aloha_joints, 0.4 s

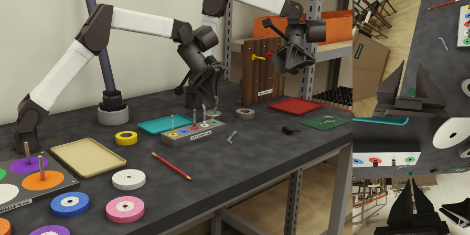R joints 76 45 58 51 130 49, 273 195 84, 71 17 -69, -27 96 -4, 7. L joints -34 11 97 66 37 49, 404 342 193, 49 -63 -60, -80 -5 -60, 34. Camera 1050 -548 417, -75 58 -33, 61 79 -1
[-0.586, 0.194, 1.690, 1.154, 0.652, 0.856, 0.45, 1.321, 0.778, 1.007, 0.896, 2.269, 0.856, 0.09]

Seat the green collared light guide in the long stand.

[-0.586, 0.194, 1.690, 1.154, 0.652, 0.856, 0.45, 1.321, 0.770, 1.045, 0.855, 2.256, 0.878, 0.00]
